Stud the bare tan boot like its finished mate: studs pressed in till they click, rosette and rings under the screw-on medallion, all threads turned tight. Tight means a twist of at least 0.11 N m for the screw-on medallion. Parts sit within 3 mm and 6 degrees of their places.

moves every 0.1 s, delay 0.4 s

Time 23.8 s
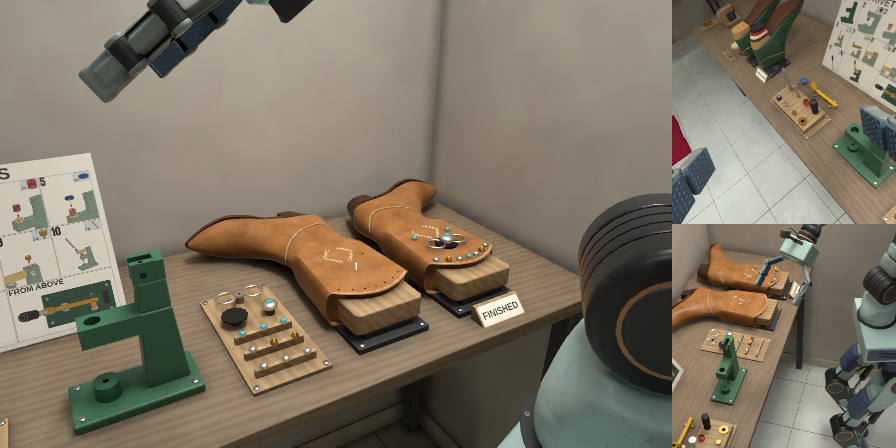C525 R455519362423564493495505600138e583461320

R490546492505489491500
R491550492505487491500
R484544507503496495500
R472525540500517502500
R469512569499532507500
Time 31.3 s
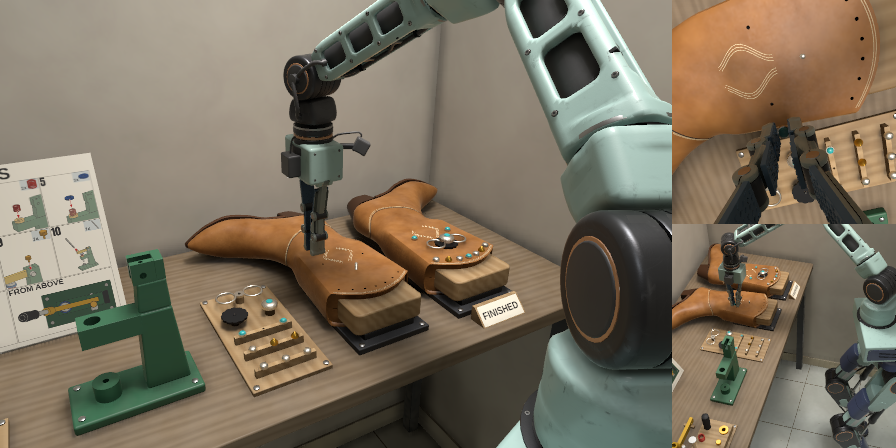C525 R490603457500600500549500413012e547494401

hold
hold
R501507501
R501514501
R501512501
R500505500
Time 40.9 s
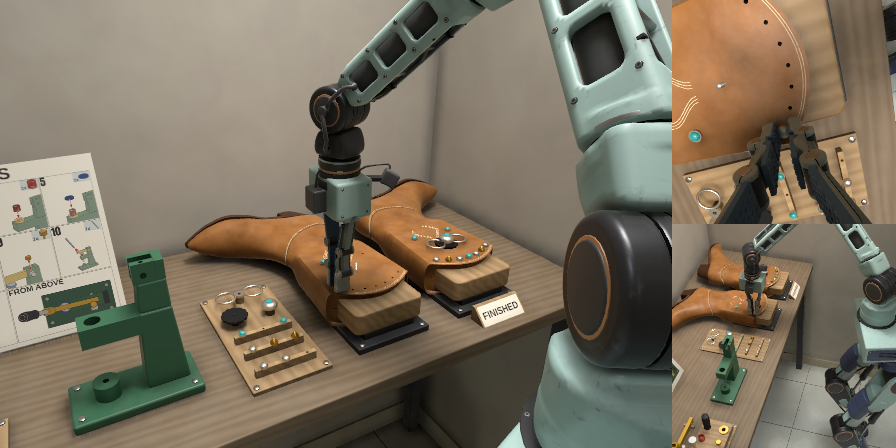C525 R499610438500600500549500413011e553486395

R500500500500499500508
hold
hold
hold
R500496499
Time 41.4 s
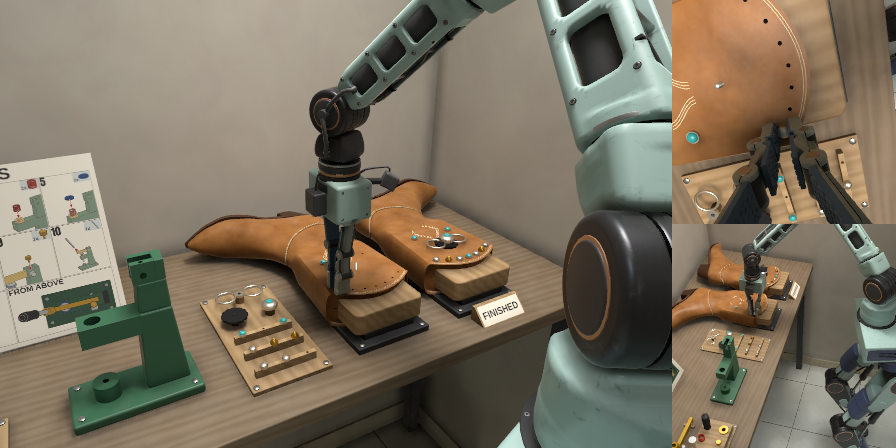C525 R499611438500600500549500413014e553486395

R500492499500500500481
hold
R500498500
hold
R500501500
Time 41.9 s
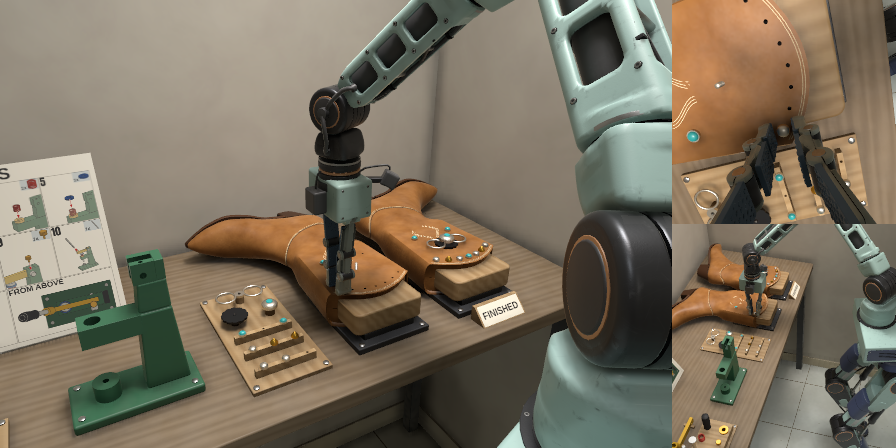C525 R499610438500600500549500413017e553486395

R500507500
R500513501
R500515500
R500518501
R500518501
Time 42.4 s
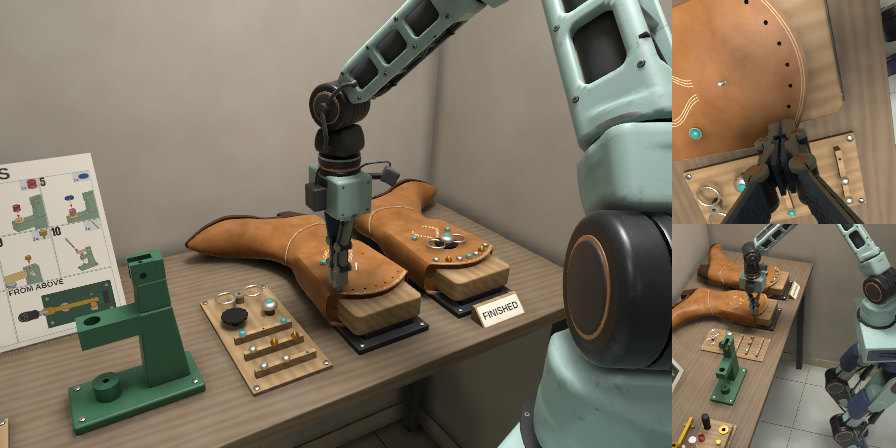C525 R499609438500600500549500413000e553485394

hold
hold
R500503501
R497489499499501500518
R486482489
R474483478
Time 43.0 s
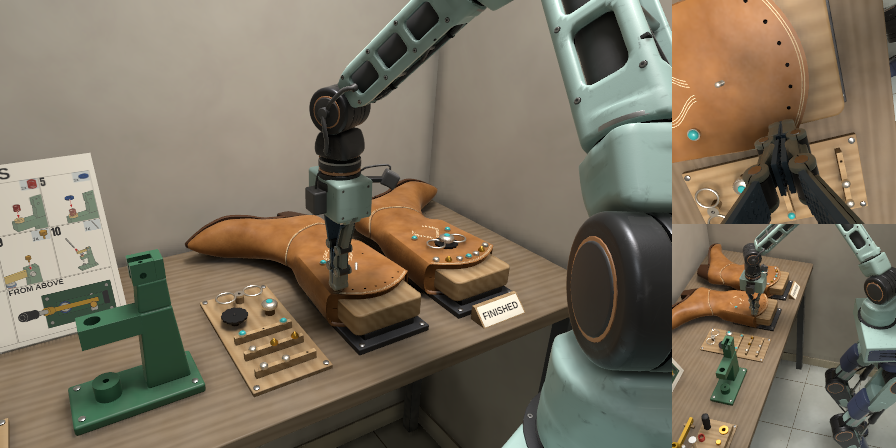C525 R499610438500600501549501413000e553486395

R467496473
R467508474e480502501
R474523479
R483535486
R492534494
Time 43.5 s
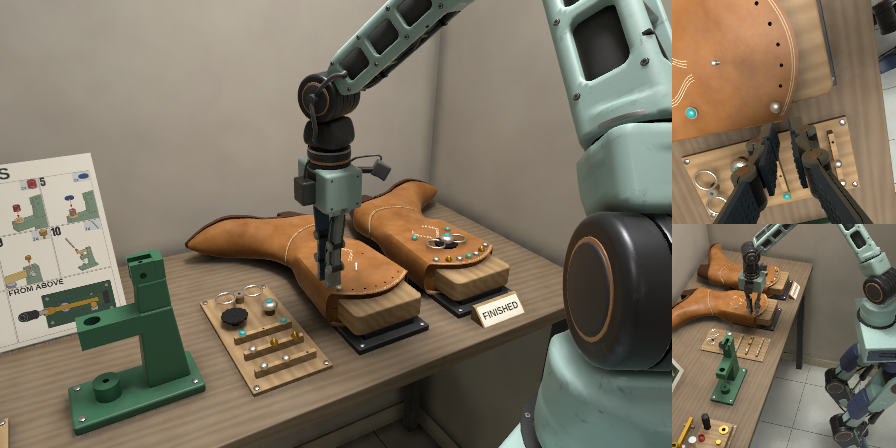C525 R494605433500600501549501413021e550482391

R498524499
R500513500
hold
hold
hold
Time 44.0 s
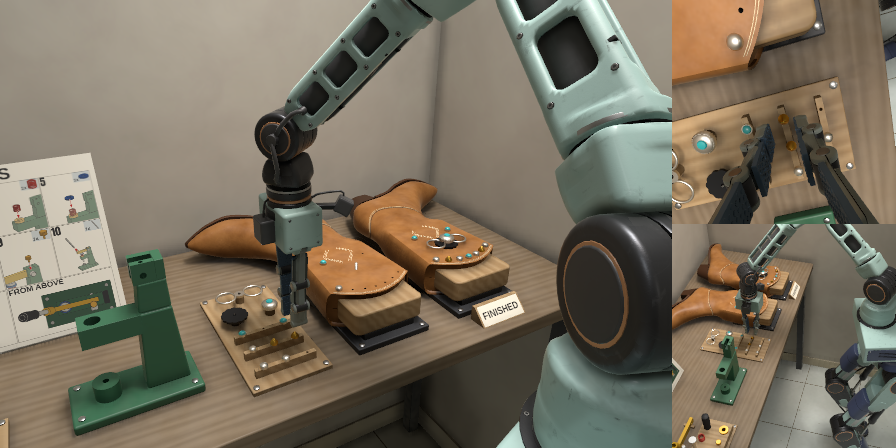C525 R482617424501600500549500413024e540488395

hold
R500508501
R500515501
R500512501
R500505500
hold
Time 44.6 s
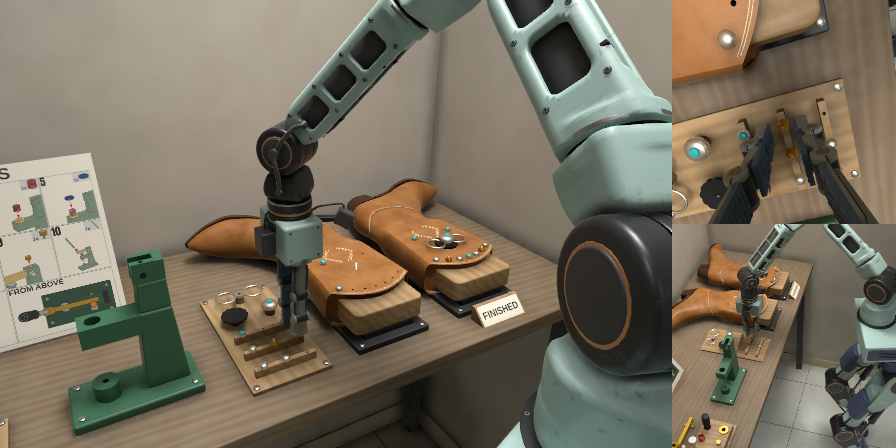C525 R482620424500600500549500413024e539489396

R500500500
R500500500500500500476
hold
R500500500
hold
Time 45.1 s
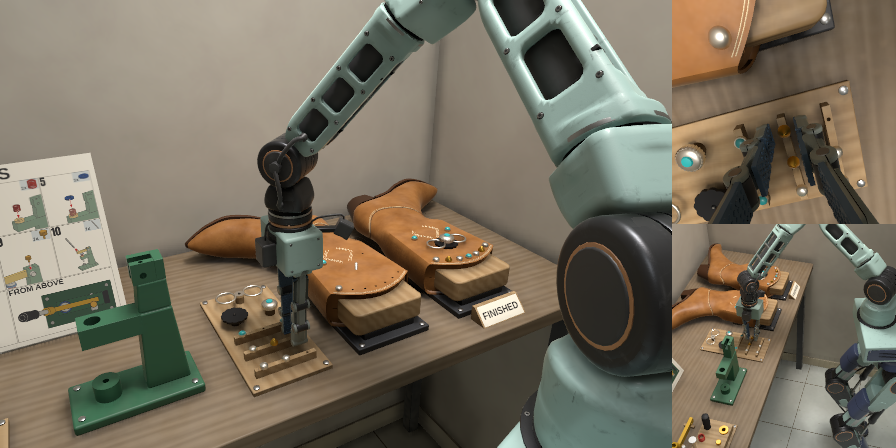C525 R482625424500600500549500413024e537492398

hold
hold
R500498500
R500489500
R500479500
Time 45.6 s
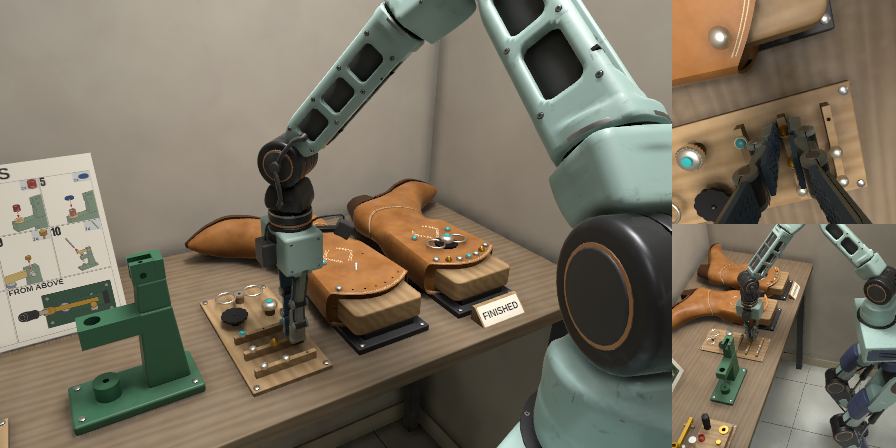C525 R482625424500600500549500413011e537492398

R502468501
R505462502
R514466507
R523474514
R531485519
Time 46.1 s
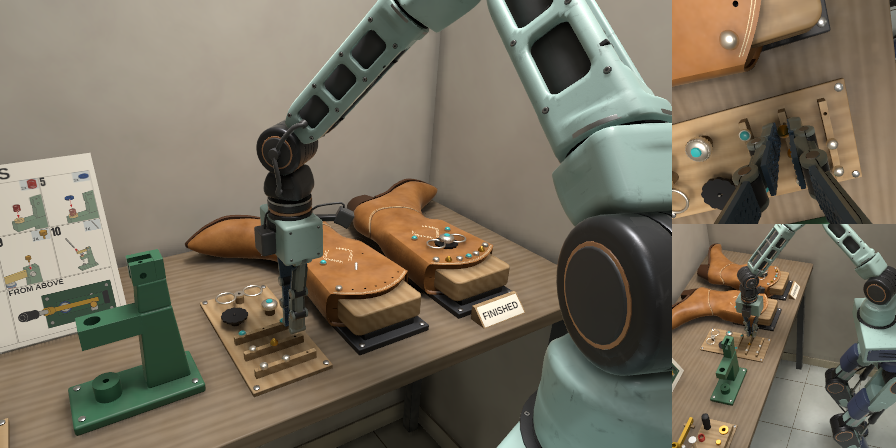C525 R482618424500600501549501413011e539489396

R535495521
R534500521
R529503518
R520508512e512506506
R510512507
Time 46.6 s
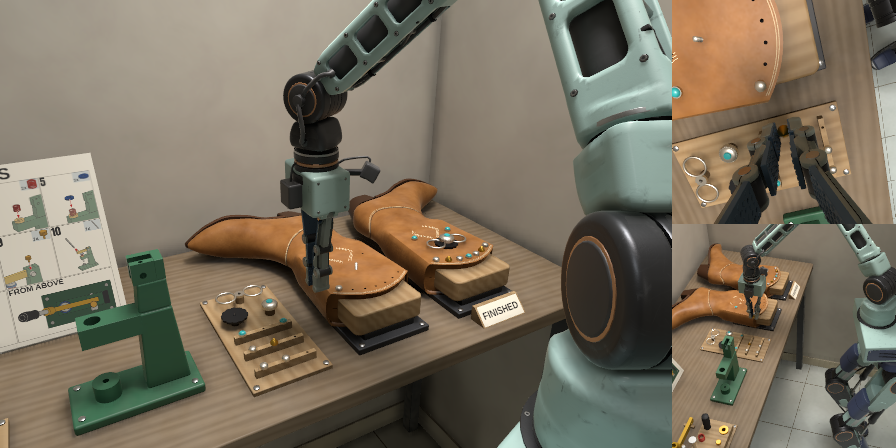C525 R493604431500600500549500413011e549481390

R503509503
hold
hold
R502502500
R503505501
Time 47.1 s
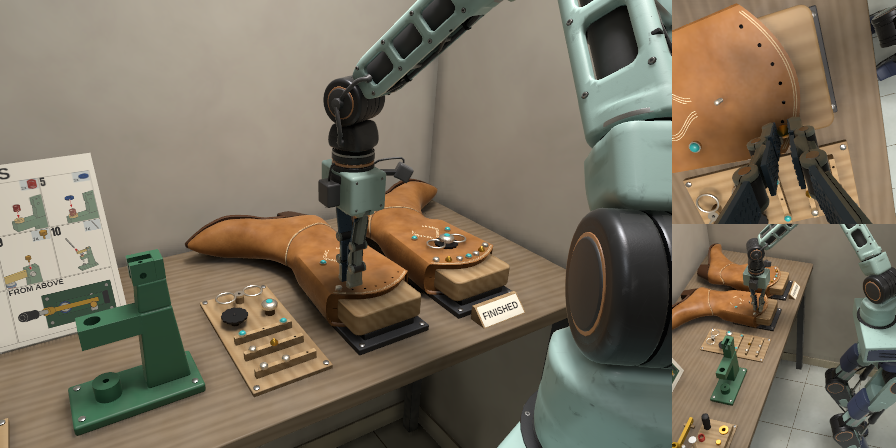C525 R504608438500600500549500413011e557483392

R502505501
hold
R500501500
R501501500
hold
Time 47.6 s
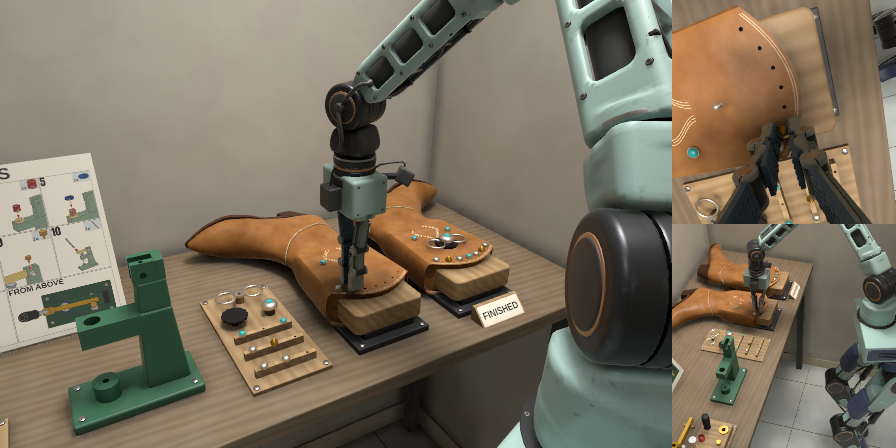C525 R505609438500600500549500413011e557484393

R500501501
R499503500
R500504500
R500503500
hold
hold
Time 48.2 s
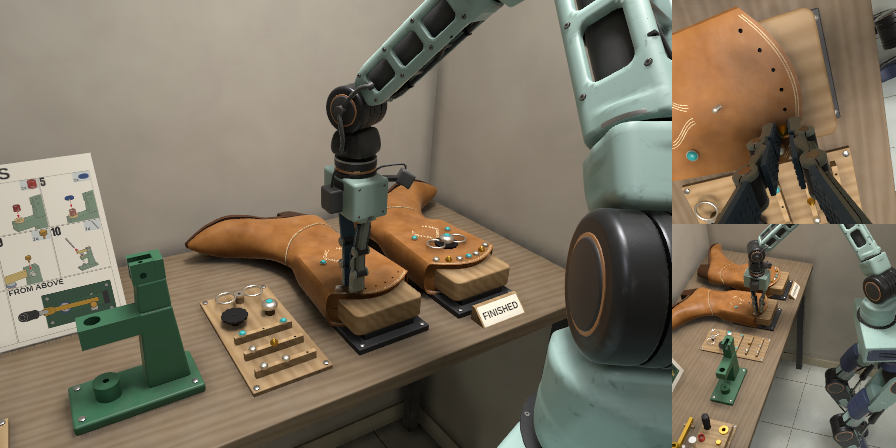C525 R505610438500600500549500413011e557484393

R500500500500499500510
R500500500500499500507
hold
hold
R500497499
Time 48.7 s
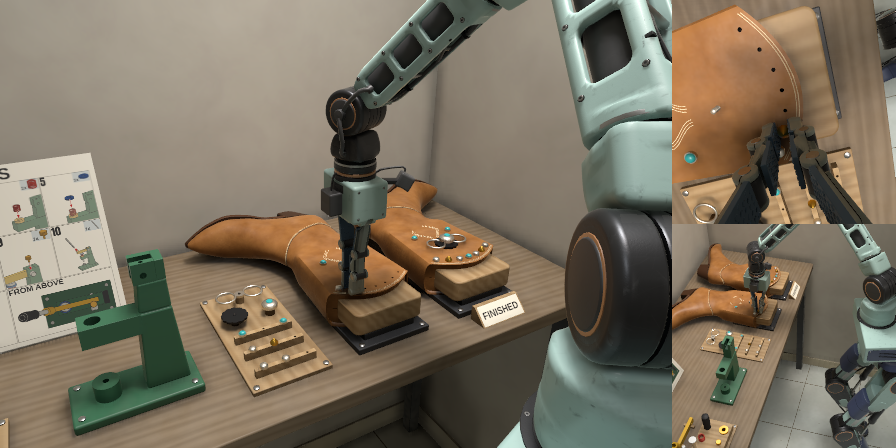C525 R505611438500600500549500413011e557485394

R500491499
R500490500500500500481
R500495500
hold
hold
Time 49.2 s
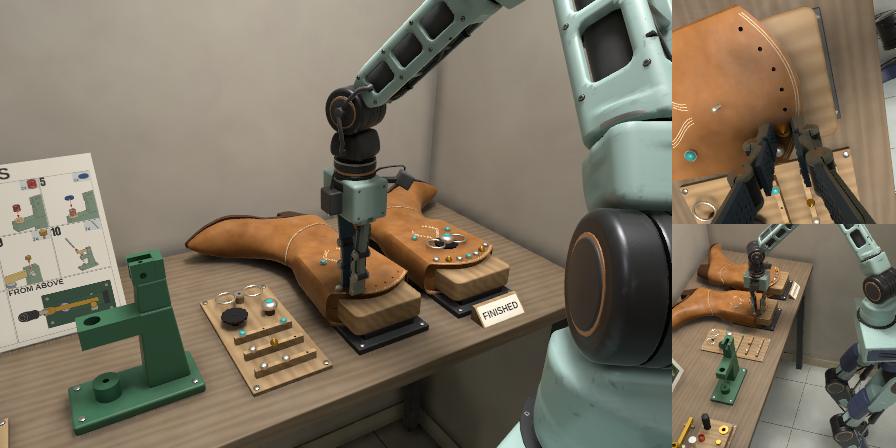C525 R505610438500600500549500413018e557484394

R500504500
R500511500
R500514500
R500517500
R501518500
